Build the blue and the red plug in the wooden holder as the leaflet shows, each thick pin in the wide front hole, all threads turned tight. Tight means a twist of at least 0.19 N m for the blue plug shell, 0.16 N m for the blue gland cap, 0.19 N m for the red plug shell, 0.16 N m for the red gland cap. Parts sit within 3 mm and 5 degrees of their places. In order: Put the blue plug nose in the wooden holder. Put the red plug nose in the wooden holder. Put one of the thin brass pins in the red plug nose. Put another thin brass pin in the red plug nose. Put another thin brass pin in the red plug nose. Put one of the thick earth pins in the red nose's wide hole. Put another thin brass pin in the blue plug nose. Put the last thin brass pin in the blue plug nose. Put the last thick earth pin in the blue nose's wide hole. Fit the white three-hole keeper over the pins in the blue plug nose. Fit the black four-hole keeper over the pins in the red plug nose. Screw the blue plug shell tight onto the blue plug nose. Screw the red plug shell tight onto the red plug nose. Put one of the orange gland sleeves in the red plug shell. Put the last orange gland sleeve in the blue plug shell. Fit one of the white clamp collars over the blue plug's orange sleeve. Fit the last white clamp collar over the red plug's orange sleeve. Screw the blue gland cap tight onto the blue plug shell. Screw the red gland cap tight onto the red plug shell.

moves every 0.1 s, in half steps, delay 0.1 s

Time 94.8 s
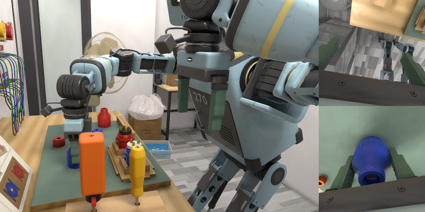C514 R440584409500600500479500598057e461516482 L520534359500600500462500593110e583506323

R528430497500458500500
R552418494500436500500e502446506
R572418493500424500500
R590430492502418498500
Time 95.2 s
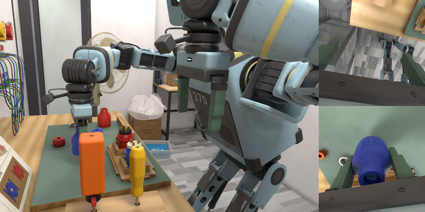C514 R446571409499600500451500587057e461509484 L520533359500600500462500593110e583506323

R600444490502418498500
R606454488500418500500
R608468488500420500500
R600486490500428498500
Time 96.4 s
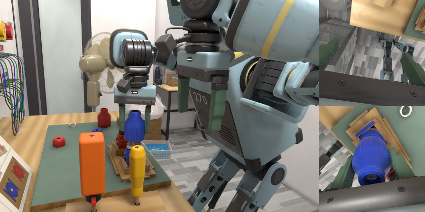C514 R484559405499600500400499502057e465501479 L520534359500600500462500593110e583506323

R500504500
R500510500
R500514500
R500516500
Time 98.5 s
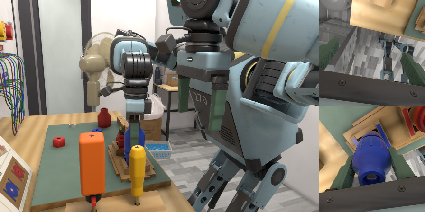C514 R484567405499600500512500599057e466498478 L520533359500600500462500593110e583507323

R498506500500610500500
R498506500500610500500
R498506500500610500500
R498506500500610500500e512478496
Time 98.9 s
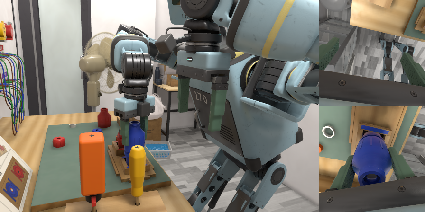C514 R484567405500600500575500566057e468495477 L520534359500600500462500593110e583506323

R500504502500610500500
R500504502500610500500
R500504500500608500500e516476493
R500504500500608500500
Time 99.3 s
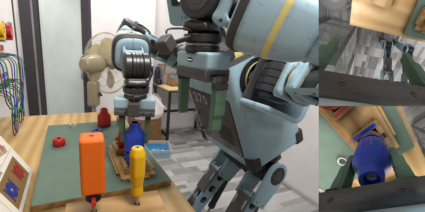C514 R484567405500600500599500490057e470490477 L520534359500600500462500593110e583506323

R500504500500608500500
R500504500500606500500
R500504500500606500500e510490494
R500504500500604500500e498504500
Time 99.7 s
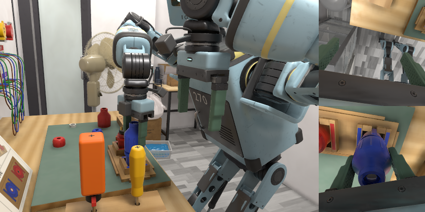C514 R484567405499600500561500421057e474485476 L520533359500600500462500593110e583506323

R500504500500604500500
R500504500500606500500e496506500
R500504500500602500500
R500504500500602500500e498504500
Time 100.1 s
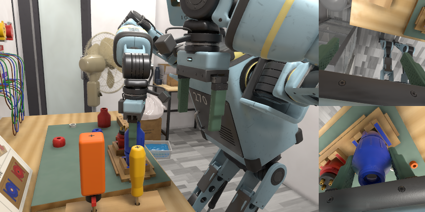C514 R484568405499600500478500402057e474485476 L520533359500600500462500593110e583506323

R500502500500606500500
R500502500500604500500e502498498
R500502498500580500500
R500502498500538500500
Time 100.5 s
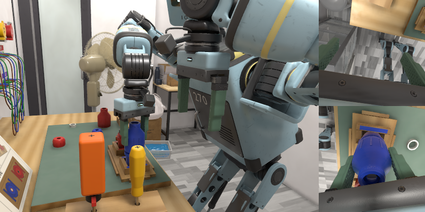C514 R484568405499600500417500445057e474484475 L520533359500600500462500593110e583506323

R500502498500510500500
hold
hold
R500502500500500500510
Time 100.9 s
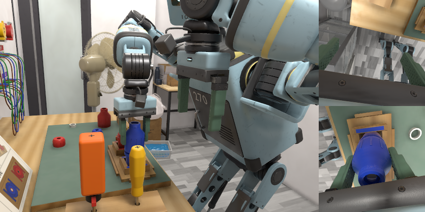C514 R484568405499600500412500453057e475484475 L520533359500600500462500593110e583506323

hold
hold
hold
R498498500500476500500
R498498500500434500500
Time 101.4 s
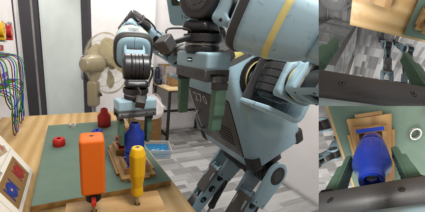C514 R484568405499600500412500453067e475484475 L520533359500600500462500593110e583506323

R500500500500404500500
R502502500500396500500
R500500498500396498500
R500500500500394500500
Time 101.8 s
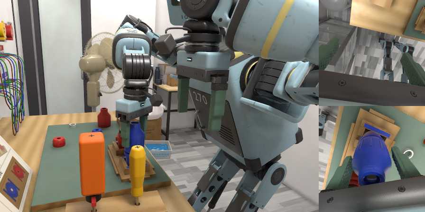C514 R484568405499600500456500410067e471489476 L520533359500600500462500593110e583506323

R500500500500394500500
R500500500500396500500
R500500500500394500500
R500500500500396500500
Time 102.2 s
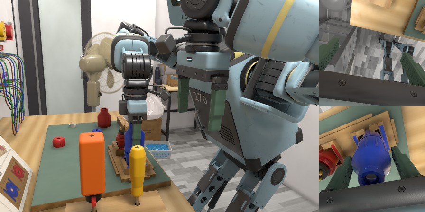C514 R484568405499600500543501410067e468495477 L520533359500600500462500593110e583506323

R500500500500396498500
R500500500500396498500
R500502500500394500500
R500500500498396500500
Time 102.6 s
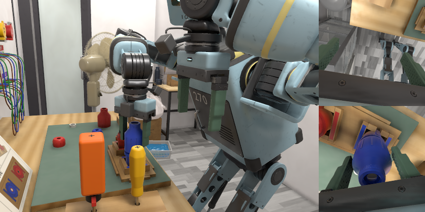C514 R484568405500600501591500459067e466499478 L520534359500600500462500593110e583506323

R502500500500394500500e496508504
R500500500500394500500
R500500500500396500500
R500500500500396500500
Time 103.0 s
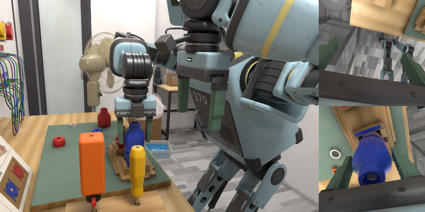C514 R484568405499600500593500537067e465502478 L520534359500600500462500593110e583506323

R500500500500394500500
R500500500500396500500
R500502500500396500500
R500500500500394498500
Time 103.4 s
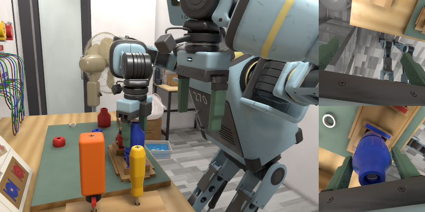C514 R484568405499600500529500596067e464507478 L520533359500600500462500593110e583506323

R500500500500394500500e498506502
R500500500500396500500
R500500498500394500500
R500500500500396500500
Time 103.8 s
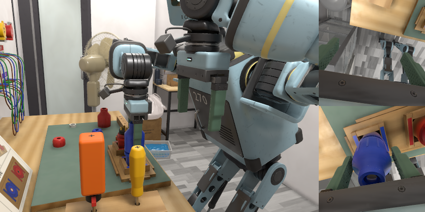C514 R484568405500600500451500587067e464509479 L520533359500600500462500593110e583506323

R500500500500420500500
R500502500500462500500
hold
hold
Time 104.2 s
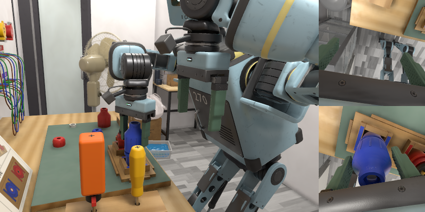C514 R484568405500600500417500556067e463510479 L520534359500600500462500593110e583506323

R500500500500500500487
hold
hold
hold
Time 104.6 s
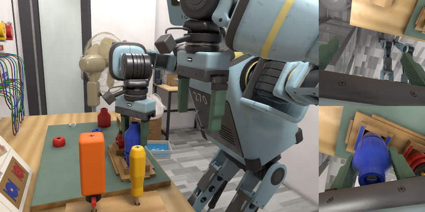C514 R484568405500600500417500556058e463510479 L520534359500600500462500593110e583506323

R500502500500510500500
R500506500500524500495
R500508500500548500500
R500508500500578500500e502492498
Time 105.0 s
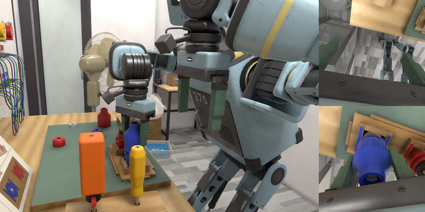C514 R484568405500600500422500562058e463510479 L520533359500600500462500593110e583506323

R500508500500598500500e502490498
R502508500500602500500e502492498
R502508500500602500500e502494498
R502508500500602500500e502494498
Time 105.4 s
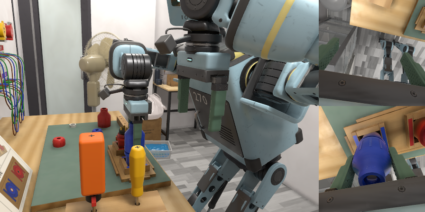C514 R484568405499600500477500597058e464508479 L520534359500600500462500593110e583506323

R502508500500604500500e502492500
R502506500500604500500e504490496
R502506500500602500500
R500506500500602498500
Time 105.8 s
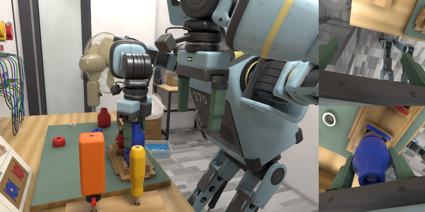C514 R484568405499600500552501586058e464505478 L520533359500600500462500593110e583506323

R500506498500602498500
R502506498500604500500
R502506498500604500500e506486496
R500506498500602500500
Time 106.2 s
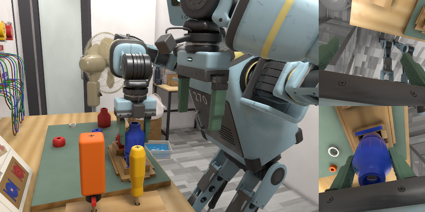C514 R484568405499600500597501525058e465503478 L520533359500600500462500593110e583506323

R500506498500602500500
R500506498500602500500
R500506498500602500500e506482498
R500506498500602500500
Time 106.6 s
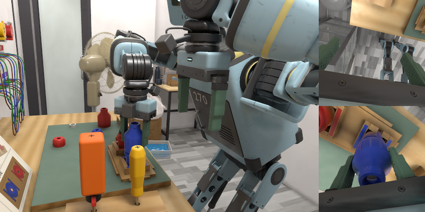C514 R484568405499600500587501451058e466500478 L520533359500600500462500593110e583506323

R500506498500604500500
R500506500500604500500
R500506500500602500500
R498504500500602500500e512476496
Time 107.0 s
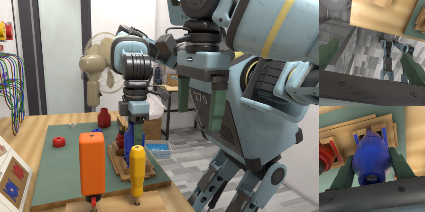C514 R484568405500600500527500404058e468496477 L520533359500600500462500593110e583506323

R498504500500602500500
R498504500500602500500
R500504500500602500500
R500504500500604500500
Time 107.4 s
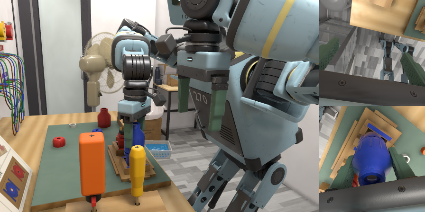C514 R484568405500600500453500412058e470491477 L520534359500600500462500593110e583506323

R500504500500580500500
R500504500500538500500
hold
hold
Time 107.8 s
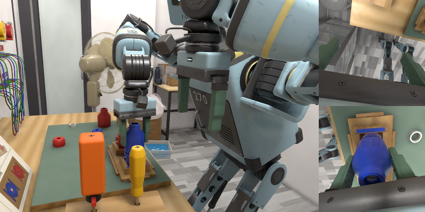C514 R484568405500600500413500450058e473487476 L520534359500600500462500593110e583506323

R500502500500500500510
R500500500500492500509
R500500500500454500500
R500500500500416500500
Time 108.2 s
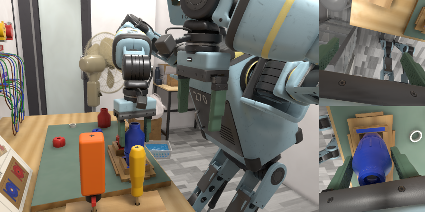C514 R484568405500600500417500444067e472488476 L520534359500600500462500593110e583506323

R498500500500398500500
R500500500500396500500
R500500500500396500500
R500500500500394500500
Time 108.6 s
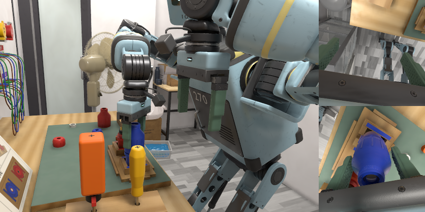C514 R484568405499600500478500402067e469493477 L520533359500600500462500593110e583506323

R500500500500394500500
R500500500500394500500e492514506
R500500500500396500500
R500500500500396500500
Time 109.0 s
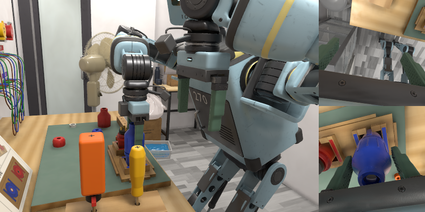C514 R484569405499600500555501417067e467498478 L520534359500600500462500593110e583507323

R500500500500396500500
R500500500500396498500
R500500500500396498500
R500502500500394500500
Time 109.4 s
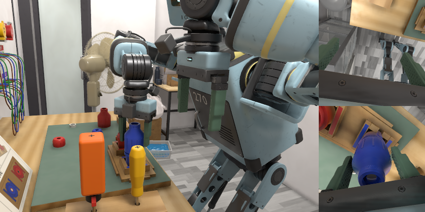C514 R484568405500600500598500481067e465502478 L520533359500600500462500593110e583506323

R500500500500396500500e498508500
R500500500500396500500
R500500500498396500500
R500500500500396500500
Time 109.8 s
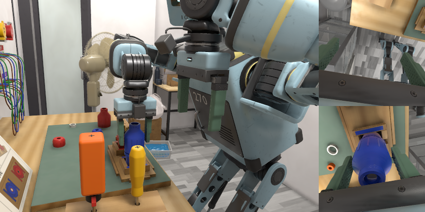C514 R484568405499600500587500549067e465504478 L520533359500600500462500593110e583506323

R500500500500396500500
R502502500500394500500
R500500500500394500500
R500500500500396500500
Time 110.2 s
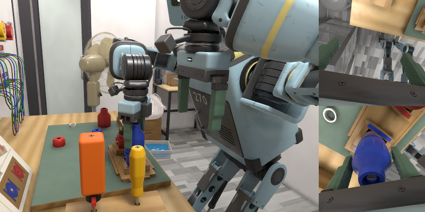C514 R484568405499600500516500599067e464508479 L520534359500600500462500593110e583506323

R500500500500396500500e500504498
R500500500500394500500
R500500500500394500500
R500500500500404500500
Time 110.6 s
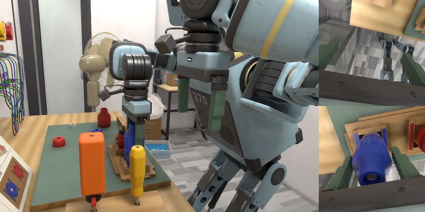C514 R484568405499600500449500586067e464509479 L520534359500600500462500593110e583507323

R500500500500440500500
hold
hold
R500500500500500500488
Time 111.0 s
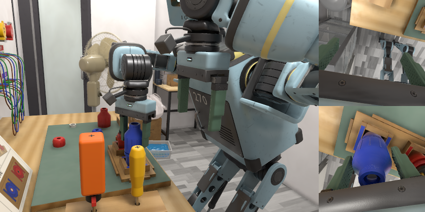C514 R484568405499600500416500554067e463510479 L520533359500600500462500593110e583506323

hold
hold
R500500500500500500494
R500500500500504500500
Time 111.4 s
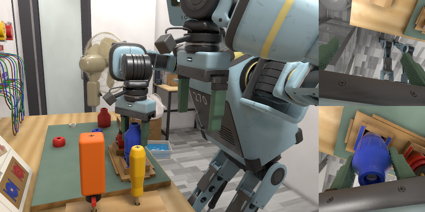C514 R484568405500600500415500553058e463510479 L520534359500600500462500593110e583506323

R500504500500516500500
R500508500500534500500
R500508500500564500500
R500508500500592500500
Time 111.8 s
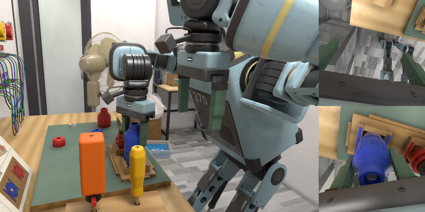C514 R484568405499600500427500569058e463510479 L520533359500600500462500593110e583506323

R500508500502604500500e504490496
R500508500500606500500e504488496
R500508500500604500500e502494498
R500508500500604500500e502494498
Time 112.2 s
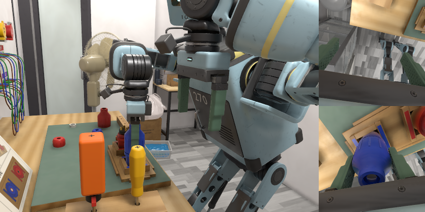C514 R484569405499600500505500600058e464508479 L520533359500600500462500593110e583506323

R500508500500606500500e502490500
R500508500500606498500e502492498
R500508500500606498500e502494498
R500508500500604500500e502492500
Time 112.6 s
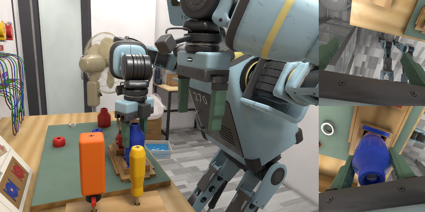C514 R484569405499600500568501573058e464506478 L520534359500600500462500593110e583506323

R500508500500606500500e504488498
R500508500500606498500
R500506500500606498500
R500506500500606500500
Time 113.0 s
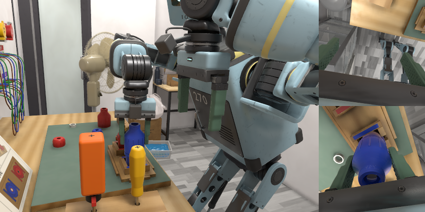C514 R484569405499600500600501503058e465503478 L520533359500600500462500593110e583506323

R500506500500606500500
R500506500500604500500
R500506500500604500500e506482498
R500506500500606500500
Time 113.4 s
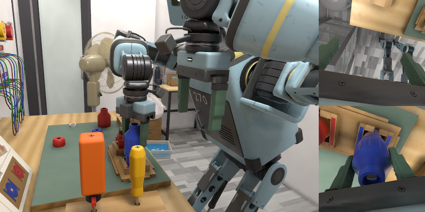C514 R484569405499600500565501424058e466499478 L520534359500600500462500593110e583506323

R500506500500604500500
R500506500500606500500
R500506500500606500500
R500506500500606500500e512478496
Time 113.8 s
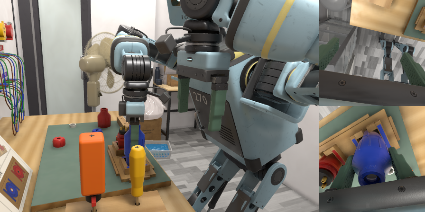C514 R484569405500600500491500400058e468495477 L520533359500600500462500593110e583506323

R500506500500604500500
R500506500500598500500
R500506500500564500500
hold
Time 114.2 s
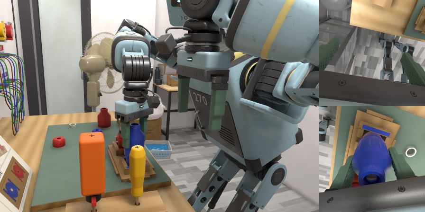C514 R484569405500600500434500425058e470491476 L520533359500600500462500593110e583507323

hold
R500504500500508500500
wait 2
R500504500500504500500
R500502500500498500500
R500502500500494500500
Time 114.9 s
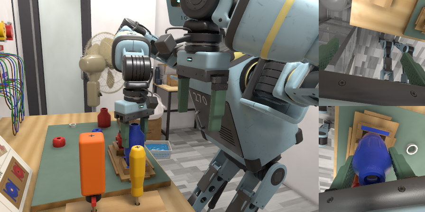C514 R484569405499600500434500425058e470491476 L520533359500600500462500593110e583507323

R500502500500494500511
hold
R498502500500498500500
hold
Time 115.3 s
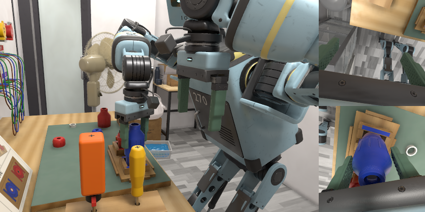C514 R484569405499600500437500423069e470491476 L520534359500600500462500593110e583507323

hold
hold
R500478500500500500509
R500454502500498500500
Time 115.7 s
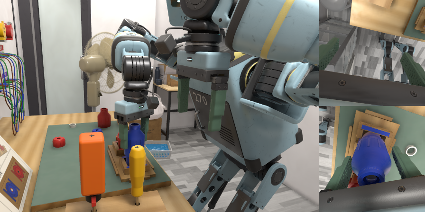C514 R484569405499600500437500422076e470491476 L520534359500600500462500593110e583507323

R496432508500490500500
R491420518500478500500
R478430541500454500500
R469454565500430500500
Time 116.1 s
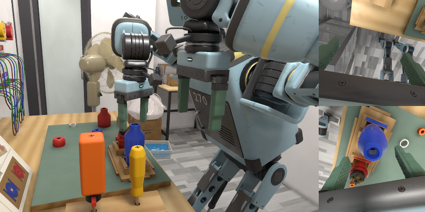C514 R483553408499600500448499415078e470485481 L520533359500600500462500593110e583507323

R461474578500418498500
R459486580502416498500
R461494580502418500500e467512581
R461498580500416500500e473510583
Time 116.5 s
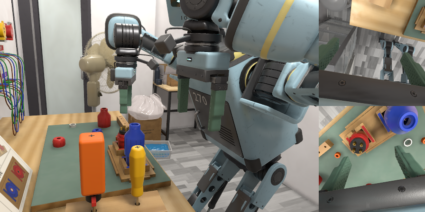C514 R474548425500600500507500400078e462485498 L520534359500600500462500593110e583507323

R459502582500414500500e475518585
R459506582500416500500
R459508582500416500500
R461512582502416500500
